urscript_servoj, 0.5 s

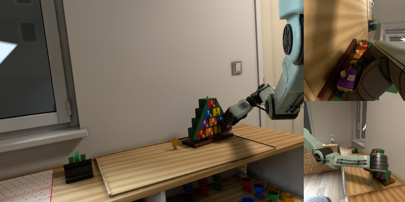R joints 101 54 47 57 -102 -144, 143 -718 90, 46 -54 -71, 77 64 1, 43, tips 19 13 149, 19 98 150, 8 53 88, -13 48 78. Torso joints 513. Base. Camera 372 508 391, 16 -98 -10, -98 -15 -10
servoj([1.7556, 0.9433, 0.8136, 0.9971, -1.7773, -2.5104])
rq_move(159)
set_thumb([0.019, 0.013, 0.149])
set_index([0.019, 0.098, 0.150])
set_middle([0.008, 0.053, 0.088])
set_ring([-0.013, 0.048, 0.078])
set_torso([0.513])
set_base([0.000, 0.000, 0.0000])

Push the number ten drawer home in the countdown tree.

servoj([1.8146, 0.9027, 0.8713, 1.0237, -1.7686, -2.5231])
rq_move(164)
set_thumb([0.020, 0.015, 0.149])
set_middle([0.008, 0.052, 0.090])
set_ring([-0.013, 0.048, 0.080])
set_base([0.000, 0.000, 0.0001])
